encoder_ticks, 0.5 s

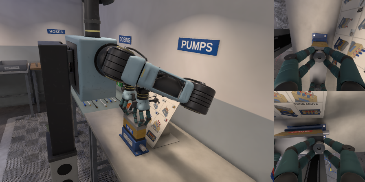R joints 68 36 -97 133 -117 89 12, 271 -72 976, 0 0 -100, -6 -100 0, 21, tips 18 -18 131, 19 19 131, -19 19 131, -19 -19 131. L joints 69 35 -98 132 -116 88 103, 271 65 977, 0 0 -100, 100 5 0, 21, tips 19 18 131, 19 -19 131, -19 -19 131, -19 19 131. Torso joints 806. Base. Camera -144 -723 1410, 48 82 -32, 87 -49 5
2817,2460,949,3566,717,3057,2184,21,18,-18,131,19,19,131,-19,19,131,-19,-19,131,2833,2441,937,3555,729,3046,3216,21,19,18,131,19,-19,131,-19,-19,131,-19,19,131,806,0,0,2048

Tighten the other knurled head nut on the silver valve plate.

2878,2455,901,3566,748,3016,1669,5,18,-11,131,19,10,131,-19,11,131,-19,-10,131,2778,2444,986,3555,707,3085,3714,7,19,10,130,19,-11,130,-19,-10,130,-19,10,130,805,0,0,2048
